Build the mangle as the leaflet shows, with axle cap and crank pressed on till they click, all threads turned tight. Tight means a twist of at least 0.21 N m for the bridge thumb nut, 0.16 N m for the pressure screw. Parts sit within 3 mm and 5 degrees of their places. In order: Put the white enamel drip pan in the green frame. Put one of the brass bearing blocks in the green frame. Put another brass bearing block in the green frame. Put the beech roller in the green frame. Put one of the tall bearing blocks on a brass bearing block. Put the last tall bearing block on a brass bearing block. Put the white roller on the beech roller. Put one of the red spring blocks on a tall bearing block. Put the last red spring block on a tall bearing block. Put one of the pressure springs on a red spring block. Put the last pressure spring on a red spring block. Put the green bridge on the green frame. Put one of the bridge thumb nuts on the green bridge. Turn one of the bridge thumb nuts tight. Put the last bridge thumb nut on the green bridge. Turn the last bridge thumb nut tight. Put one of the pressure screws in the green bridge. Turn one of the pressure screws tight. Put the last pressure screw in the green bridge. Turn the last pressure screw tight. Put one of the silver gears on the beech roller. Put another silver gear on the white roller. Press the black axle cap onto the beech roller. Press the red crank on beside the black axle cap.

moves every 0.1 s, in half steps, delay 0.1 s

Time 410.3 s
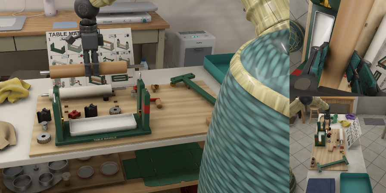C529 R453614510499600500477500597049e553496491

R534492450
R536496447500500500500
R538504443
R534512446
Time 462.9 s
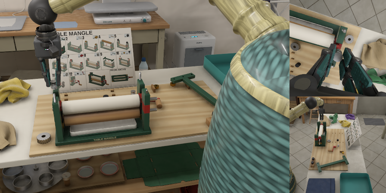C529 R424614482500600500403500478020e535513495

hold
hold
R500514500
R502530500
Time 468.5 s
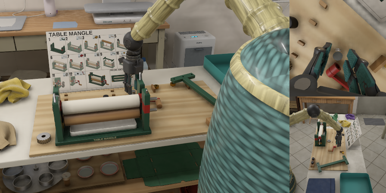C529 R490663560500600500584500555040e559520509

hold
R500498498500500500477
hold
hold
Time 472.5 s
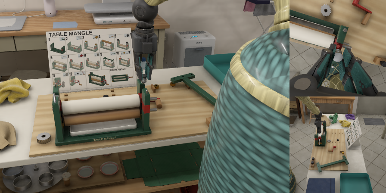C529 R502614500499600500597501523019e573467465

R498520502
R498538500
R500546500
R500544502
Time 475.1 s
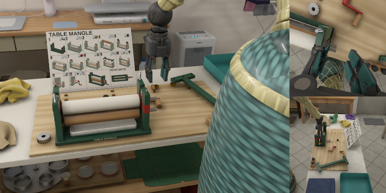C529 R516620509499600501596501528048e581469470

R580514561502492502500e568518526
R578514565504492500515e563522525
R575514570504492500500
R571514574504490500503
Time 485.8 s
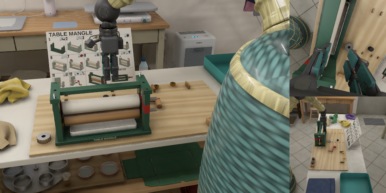C529 R472617506500600500477500597042e560482481

R549534587
R553536586
R553536586e540538546
R550538585
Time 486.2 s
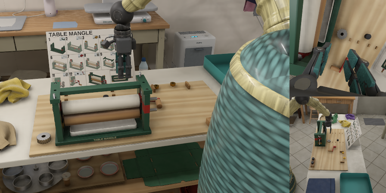C529 R483624525500600500477500597042e567489490

R551538587
R551538587
R550538585
R551538587502500502500
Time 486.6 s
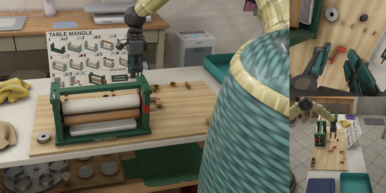C529 R494633544500600500477500597042e575498499

R551538587e537552538
R551538587
R551538587500500500500
R548538585
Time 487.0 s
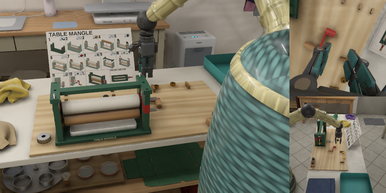C529 R505642564499600500477500597042e583509507

R548536581
R538528564
R526518545
R513508523
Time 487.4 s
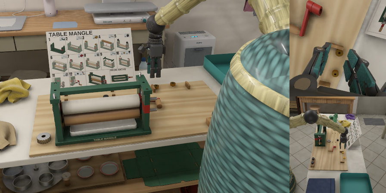C529 R515649580499600499477501597042e587520513

R502500504
hold
hold
hold
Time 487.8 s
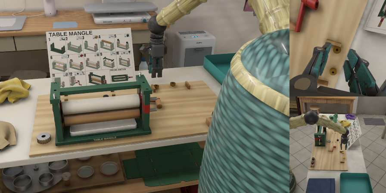C529 R516650582499600500477500597042e587522514

hold
R500502502
hold
hold
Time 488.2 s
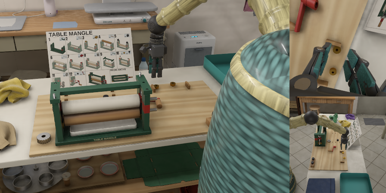C529 R516650582499600500477500597042e587522514

hold
hold
hold
R514520502
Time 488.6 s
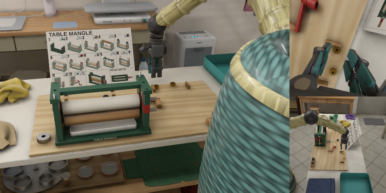C529 R516650582499600500477500597042e587522514

R527542505e516526512
R529556505
R521560504
R510556501
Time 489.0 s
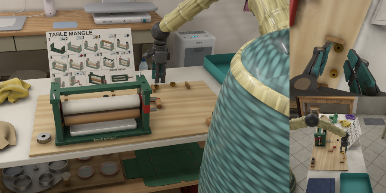C529 R520658583499600500477500597042e589527516

R502544498
R500522496
hold
hold
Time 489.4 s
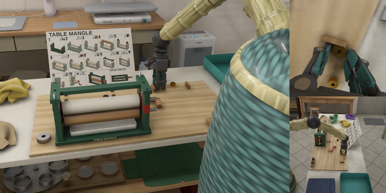C529 R522668583499600500477500597042e586532518

R500498498500500500471
hold
hold
hold
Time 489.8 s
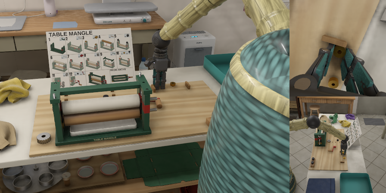C529 R521668583499600500477500597027e587532518

hold
hold
R500478498
R498458496502496500500
R488446485502484500500
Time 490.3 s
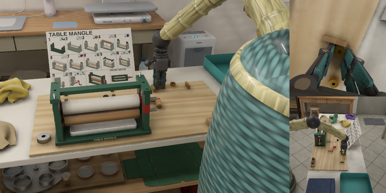C529 R522666583499600500477500597027e587531518

R474444469500472500500
R456444449500460500500e511472489
R444448432498452500500
R439452427498450500500
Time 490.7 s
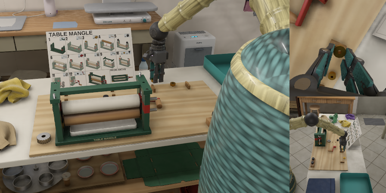C529 R516655577499600501459499591027e590524515

R437458425500450500500
R437462425500450500500
R437464425498450500500e485482492
R434462423498450500500e485486492
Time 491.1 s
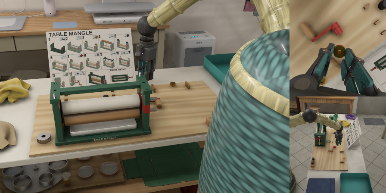C529 R503646561499600501427499569027e587517512

R436462423498450500500e481484490
R434462421498450500500e477484491
R434462423500450500500e475486491
R437464425500450500500e473488489
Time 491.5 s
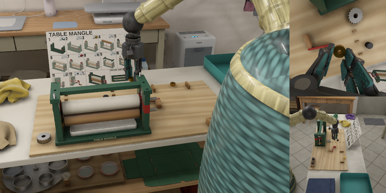C529 R488637544500600500407500536027e582513510

R437462425498450502500
R437462425498450500500
R434462423498450500500
R434464421498448500500
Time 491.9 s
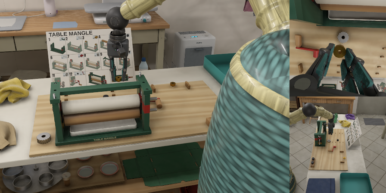C529 R476630530500600500400500503027e575510507

R436464423498448500500
R437464425498450502500e461496491
R435464425498452502500e458498489
R434466423500450500500e454498485
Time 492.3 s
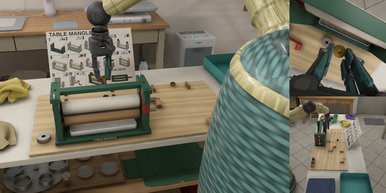C529 R460621511500600499408500460027e566507504

R434468421500450500500
R434470423498450502500
R439472425498452502500
R448476438500460500500
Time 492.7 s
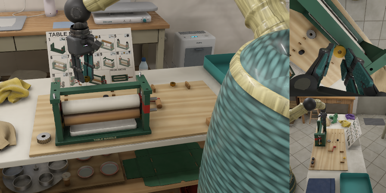C529 R446614494500600499430500429027e555507500

R456482449500468500500
R456486449498468500500
R453484443498462502500
R448488438500460502500e452512486
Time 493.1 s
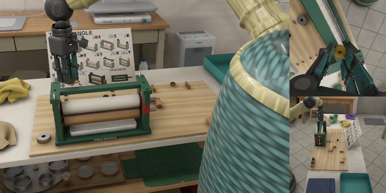C529 R435610482501600499452499412027e545507496

R448498438500462500500
R463512458500472500500
R482522480498484500500
R495514493498492502500
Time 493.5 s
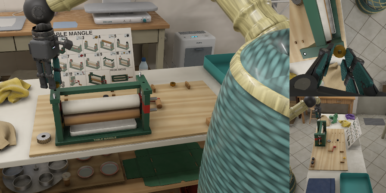C529 R425610470501600500478500403027e534509492

hold
hold
hold
R500510500502502500500
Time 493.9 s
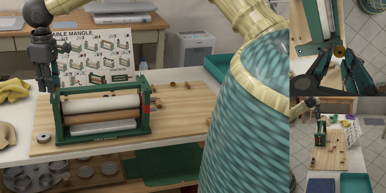C529 R424612469500600499481499402027e533510492

R498522500
R498526498
R498522498502500500500
R500514500
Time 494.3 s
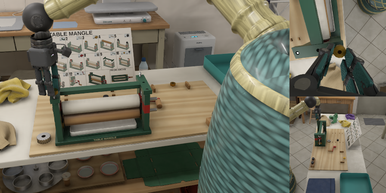C529 R424616469500600500480500402027e532512492

hold
hold
R500502500500500500511
hold
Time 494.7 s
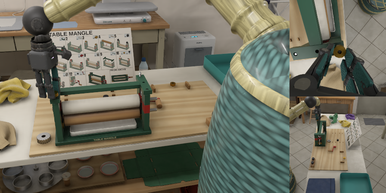C529 R424617469500600500480500402027e531512492

hold
hold
R504498498
R512498497
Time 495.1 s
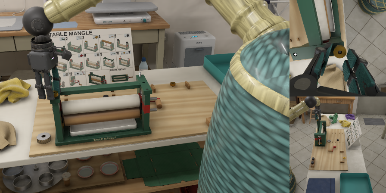C529 R424618469500600500480500402038e531512492

R516498496
R516498496
R512500497
hold
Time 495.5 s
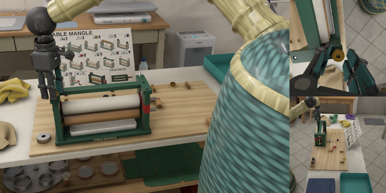C529 R426617469500600500481500402038e533511492

hold
R500498500500500500475
hold
hold
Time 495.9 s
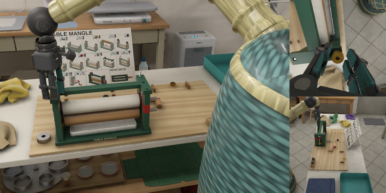C529 R427617468500600500481500402037e534511493

hold
hold
hold
R500500500500546500500e497488488
R500500500500594500500
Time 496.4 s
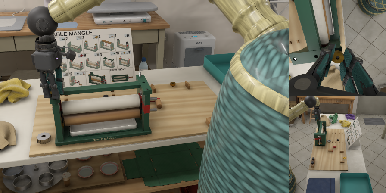C529 R427617468500600500481500402023e534511493

R500500500502610500500
R500500500502610500500e485456457
R500500500502610500500
R500500502502610498500
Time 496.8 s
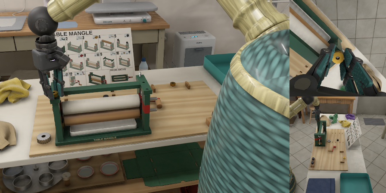C529 R427617468500600500418500442023e531503485

R500500502502610498500
R500500502502612498500e477458440
R502500502504610498500
R502500502504610498500
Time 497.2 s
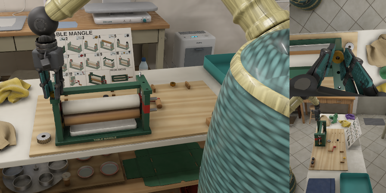C529 R427617468500600499403500522023e527494474

R502500502502610498500
R502500502502610498500
R502500502502612498500e469474423
R502500502502612498500
